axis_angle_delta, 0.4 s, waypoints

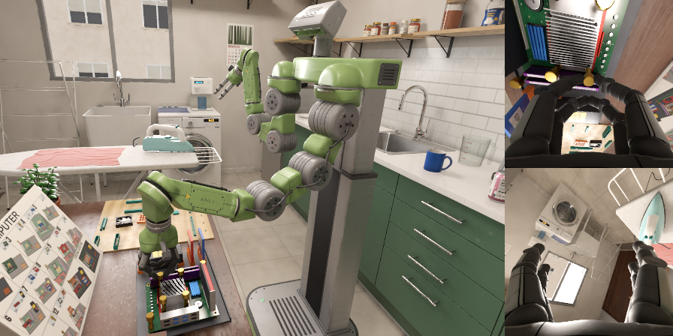R 222 -631 1231, 24 -75 -62, 74 56 -39, 126, tips 18 -74 147, 18 74 147, -18 74 147, -18 -74 147. L 607 271 837, 6 -16 -98, 98 19 2, 11, tips 19 13 147, 18 -14 147, -18 -6 144, -18 6 144. Base. Camera 583 983 1381, -29 -90 -34, -96 29 4

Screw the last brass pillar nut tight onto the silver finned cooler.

right position: 0.0 0.0 0.0; thumb: 0.0 0.0 0.0; middle: 0.0 0.0 0.0; ring: 0.0 0.0 0.0
left position: -0.3 -0.1 -0.1; rotation: 0.01 0.01 -1.00 9.5; gripper: 0.0; thumb: 0.0 -1.9 -0.9; index: 0.2 2.9 -1.5; middle: 0.0 1.8 -1.0; ring: 0.0 -1.9 -1.1
base: 0.0 0.0 0.0
